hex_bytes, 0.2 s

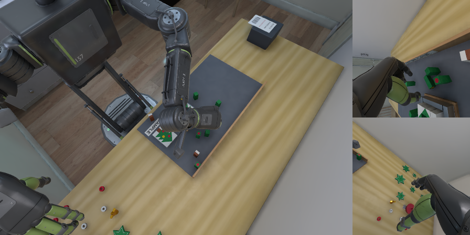R -267 398 -16, 0 100 0, 77 0 -64, 96, tips 15 -12 123, 21 106 124, 4 106 125, -13 107 122, -28 104 102. L 93 593 249, 7 86 51, -99 0 12, 29, tips 15 -16 125, 15 -77 125, 6 -43 74, -10 -40 66, -22 -39 59. Base. Camera 672, -4 92 40, 100 4 0

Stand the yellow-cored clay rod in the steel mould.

80080080080080080000080080080080080080080080080080080080080080080085C80188F800800800B27800800800800800800800800800800800800800800800800800800
